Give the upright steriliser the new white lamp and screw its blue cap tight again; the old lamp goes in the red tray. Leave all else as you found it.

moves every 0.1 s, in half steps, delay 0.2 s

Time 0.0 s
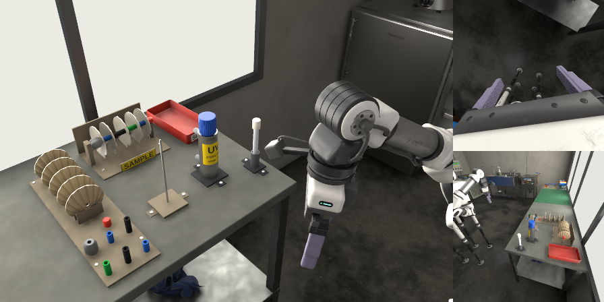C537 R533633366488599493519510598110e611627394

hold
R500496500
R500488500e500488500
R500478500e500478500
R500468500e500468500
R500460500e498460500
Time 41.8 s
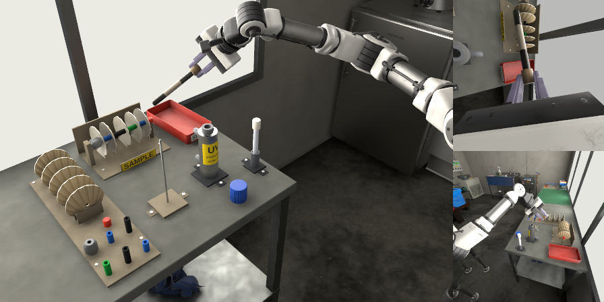C537 R477630512440572534441431542021e595620512

R490540541456570520500
R490546541458570522500e475538485
R488554541458570522500e474546481
R488568543458570522500
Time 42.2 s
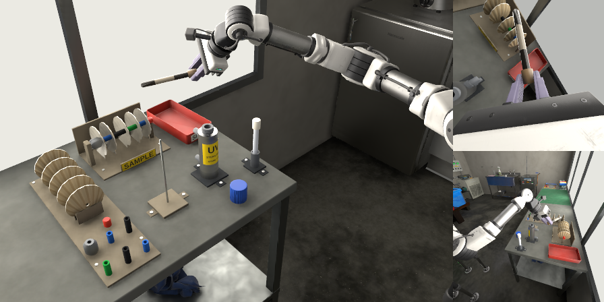C537 R474638521447576537483448584021e590627510

R487582545460570520500
R488602543464568520500
R490614541470562519500
R493616533476550516500
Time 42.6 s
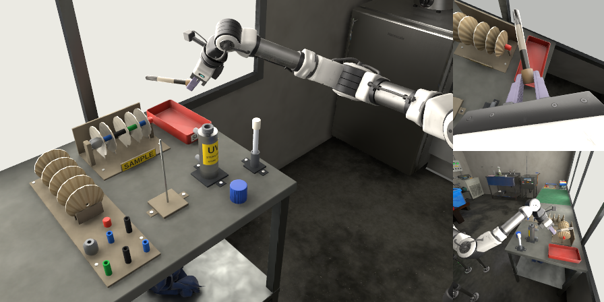C537 R472650529453580538529473592021e584636506

R494606523483538510500
R497582512491520505500
R500552504498506502500
R500524500
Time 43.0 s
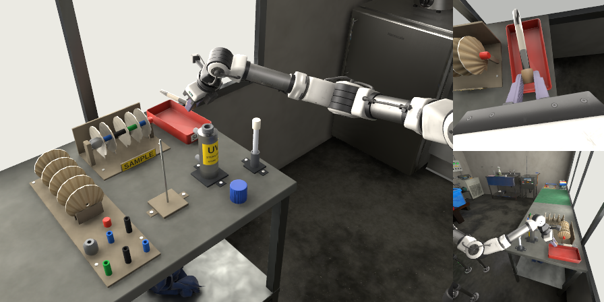C537 R470676537460583539569499573021e581647501

hold
R500500500500500500500
hold
R500502502
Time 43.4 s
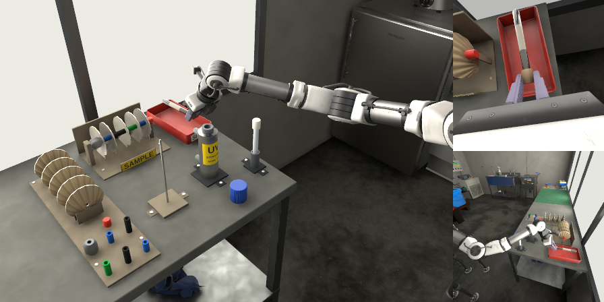C537 R470683537460583540571500571021e582650500

R491520505
R485540511
R483552510500498500500
R487552509
R493540505
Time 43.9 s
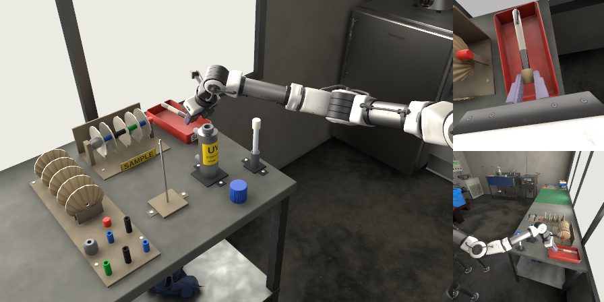C537 R468689539461583539571500571021e580651498

R498524502
R500510500
R500504500
hold
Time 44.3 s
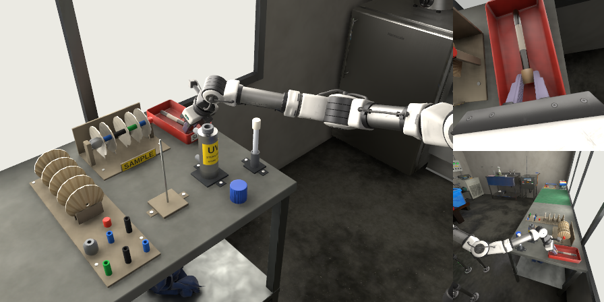C537 R467696540460583539570500571021e578653496

hold
R500500500500500500514
hold
hold
hold
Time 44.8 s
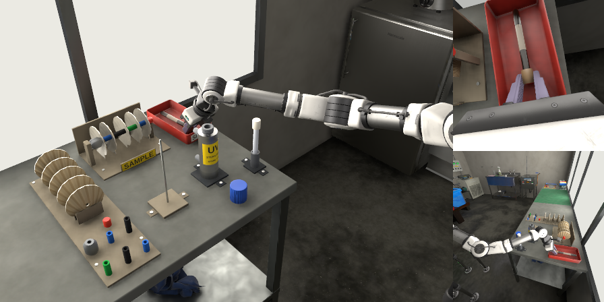C537 R467697540460583539570500571021e578653496

R500494500
R504472496
R509446493502500502500
R513412487
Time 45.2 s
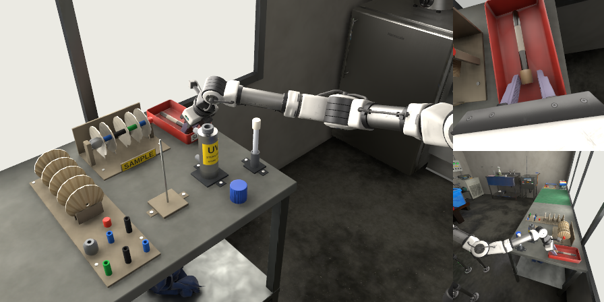C537 R466696540460583539570500571035e578653496

R518390484504500502500e516476522
R520376480504500504500e516472522
R527378475504498504500
R537380468506496505500
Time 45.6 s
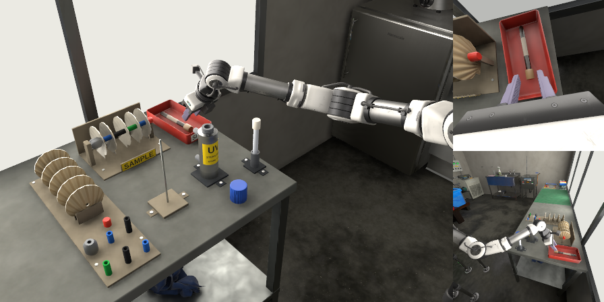C537 R469679537459582541570500571035e582649500

R551394455506492505504
R568414441507486507500
R581438430507482509507
R590466421507478511500
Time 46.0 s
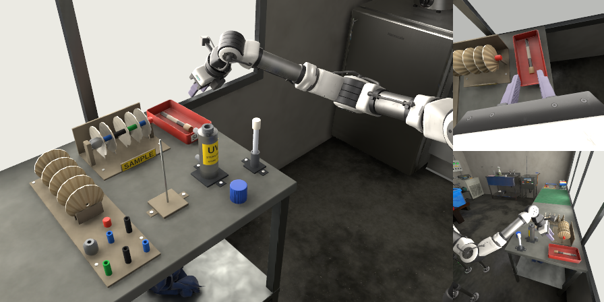C537 R477655530454578542568500573035e588644506

R595486417507478511508
R597500415507476511500e583564498
R597506415507476509500
R590516421505478509500
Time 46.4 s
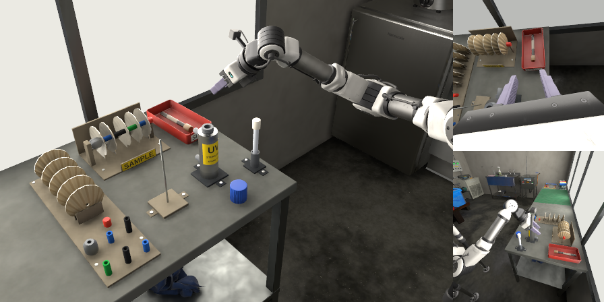C537 R495645514442572539556500583045e605651510

R579530430503480508500
R551550451501486506500
R525566474502492502503
R509564491500496500500
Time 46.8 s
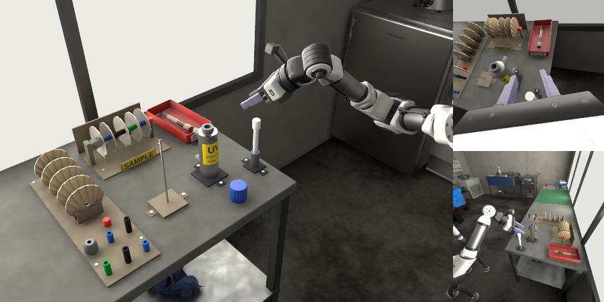C537 R515648498432565532543500590045e622665507

R502548496
R500526498
hold
hold
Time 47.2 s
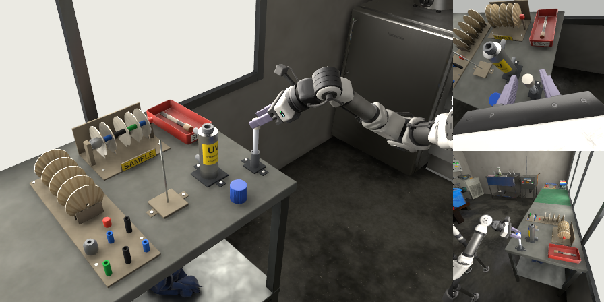C537 R518660494429564530539500592048e630675500

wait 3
R498500500500500500484
R498502500500500500460
R498502500500500500460
R500500500500500500460
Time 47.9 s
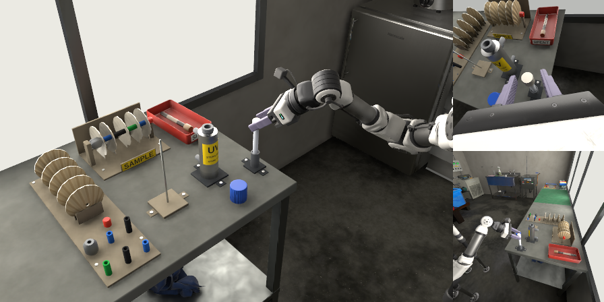C537 R518661494430564530539500592048e630676500

R500500498500500500460
R500500498500500500473
R500500500
R500496500
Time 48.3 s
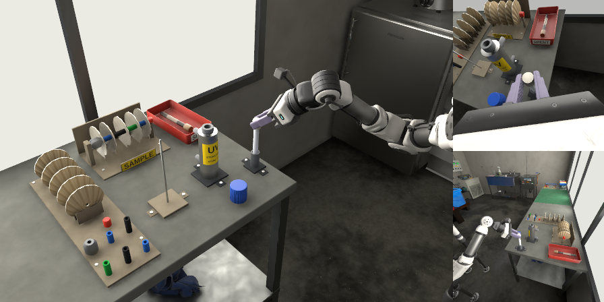C537 R518661494430564530539500592021e630676500

R500476500
R500452500
R500424500
R500402500
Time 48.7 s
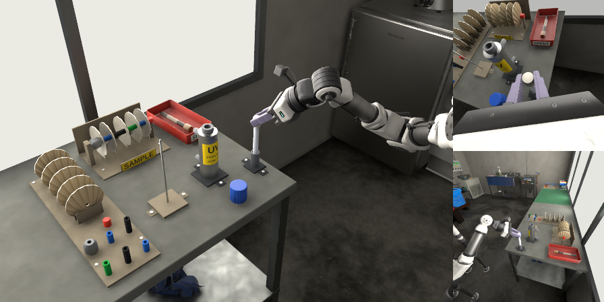C537 R518658494430564530539500592021e629675501

R500386500
R494378497
R477378494500496500500
R451388487500492500500e443380528
